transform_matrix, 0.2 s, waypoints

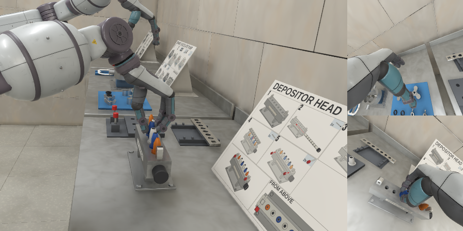R 604 -642 118, 0 -1 -100, 94 -33 0, 7, tips 22 42 153, 34 70 154, 9 69 154. L 820 -127 298, 0 0 -100, -100 0 0, 119, tips 21 13 152, 30 -130 154, 6 -130 154. Camera 207 -1337 399, 53 80 -29, 84 -53 9
right matrix: 0.329 0.944 -0.003 0.604 0.944 -0.329 -0.007 -0.642 -0.008 -0.001 -1.000 0.118; gripper: 0.007; thumb: 0.022 0.042 0.153; index: 0.034 0.070 0.154; middle: 0.009 0.069 0.154
left matrix: 0.000 -1.000 0.000 0.820 -1.000 0.000 0.000 -0.127 0.000 0.000 -1.000 0.298; gripper: 0.119; thumb: 0.021 0.013 0.152; index: 0.030 -0.130 0.154; middle: 0.006 -0.130 0.154

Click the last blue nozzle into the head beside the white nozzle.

right matrix: 0.329 0.944 -0.004 0.604 0.944 -0.329 -0.007 -0.642 -0.008 -0.001 -1.000 0.106; gripper: 0.000; thumb: 0.023 0.061 0.147; index: 0.032 0.062 0.151; middle: 0.008 0.058 0.149
left matrix: 0.000 -1.000 0.000 0.819 -1.000 0.000 0.000 -0.127 0.000 0.000 -1.000 0.298
